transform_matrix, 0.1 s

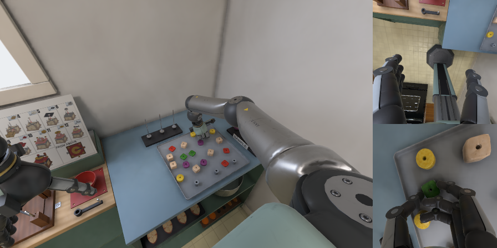R 655 -493 17, 9 -36 -93, -96 20 -17, 0, tips 0 -31 146, 23 12 146, 0 -15 123, -23 -20 110. L 389 133 365, 0 0 -100, 0 -100 0, 126, tips 0 76 145, 23 -74 147, 0 -74 147, -23 -74 147. Base. Head -32 42. Camera 127 -45 728, 63 -39 -67, -53 -85 0
right matrix: -0.248 -0.964 0.092 0.655 -0.910 0.200 -0.362 -0.493 0.331 -0.173 -0.928 0.017; gripper: 0.000; thumb: 0.000 -0.031 0.146; index: 0.023 0.012 0.146; middle: 0.000 -0.015 0.123; ring: -0.023 -0.020 0.110
left matrix: 1.000 0.001 -0.002 0.389 0.001 -1.000 0.000 0.133 -0.002 0.000 -1.000 0.365; gripper: 0.126; thumb: 0.000 0.076 0.145; index: 0.023 -0.074 0.147; middle: 0.000 -0.074 0.147; ring: -0.023 -0.074 0.147
base: 0.000 0.000 0.000
head: -0.554 0.728

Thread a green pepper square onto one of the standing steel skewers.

right matrix: -0.246 -0.965 0.085 0.654 -0.911 0.201 -0.361 -0.492 0.331 -0.166 -0.929 0.018; thumb: 0.000 -0.028 0.146; index: 0.023 0.012 0.147
left matrix: 1.000 0.001 -0.002 0.389 0.001 -1.000 0.001 0.133 -0.002 -0.001 -1.000 0.365
